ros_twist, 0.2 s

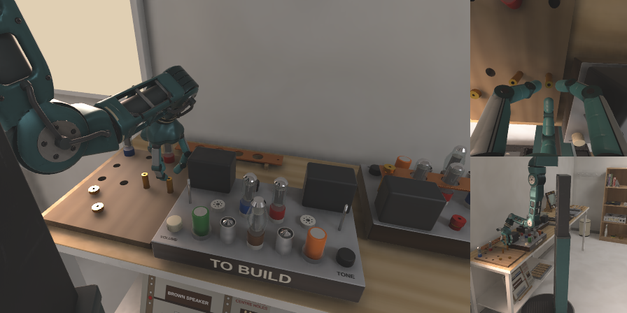R 364 -168 89, 0 0 -100, -80 -61 0, 28, tips 0 -22 153, 19 11 152, -20 11 153. Base. Camera -251 -203 497, 83 -19 -52, -21 -98 2

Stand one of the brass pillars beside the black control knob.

twist: {linear: {x: -0.001, y: 0.001, z: -0.105}, angular: {x: 0.00, y: 0.00, z: 0.00}}
gripper: {position: 0.025}
thumb: {thumb_x: 0.000, thumb_y: 0.018, thumb_z: 0.003}
index: {index_x: -0.011, index_y: -0.005, index_z: 0.000}
middle: {middle_x: 0.016, middle_y: -0.008, middle_z: 0.000}
cmd_vel: {linear: {x: 0.000, y: 0.000}, angular: {z: 0.00}}
